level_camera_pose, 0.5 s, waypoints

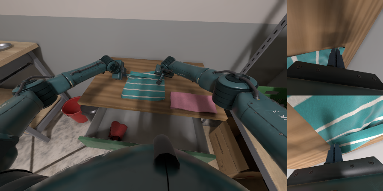R 126 451 604, 1 79 62, -97 -15 21, 2. L -131 448 611, 23 77 59, 11 -63 77, 2. Base. Camera 1294, 0 73 68, 100 0 0
R531613401501579562403485521002 L467612403523577559511437577002 B500500500

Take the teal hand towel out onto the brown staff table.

R530617397511578561401502514000 L467617399522581554511443582000 B501500500
